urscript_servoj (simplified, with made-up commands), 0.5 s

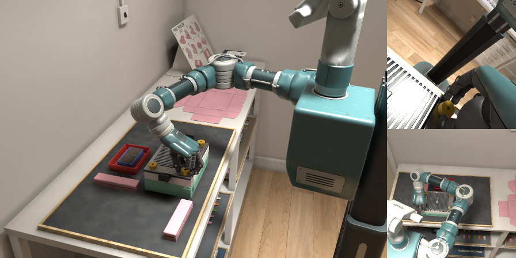R joints 89 15 -95 89 122 -103 -117, 406 25 110, -1 0 -100, -97 -24 1, 24, tips 16 27 125, 24 64 126, 6 67 125, -10 40 66, -22 39 60. Torso joints 642. Base. Camera 21 855 743, 35 -81 -48, -91 -41 2
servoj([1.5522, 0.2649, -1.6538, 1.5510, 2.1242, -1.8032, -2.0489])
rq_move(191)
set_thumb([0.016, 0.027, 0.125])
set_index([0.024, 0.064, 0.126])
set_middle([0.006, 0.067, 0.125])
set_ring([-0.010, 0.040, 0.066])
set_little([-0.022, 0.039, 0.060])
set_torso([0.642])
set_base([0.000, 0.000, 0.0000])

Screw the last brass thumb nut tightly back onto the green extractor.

servoj([1.5700, 0.2322, -1.6877, 1.5434, 2.0998, -1.8308, -2.1319])
rq_move(240)
set_thumb([0.015, 0.033, 0.124])
set_index([0.023, 0.057, 0.125])
set_middle([0.006, 0.061, 0.125])
set_ring([-0.010, 0.040, 0.065])
set_little([-0.021, 0.039, 0.060])
set_torso([0.645])
set_base([0.000, 0.000, 0.0001])
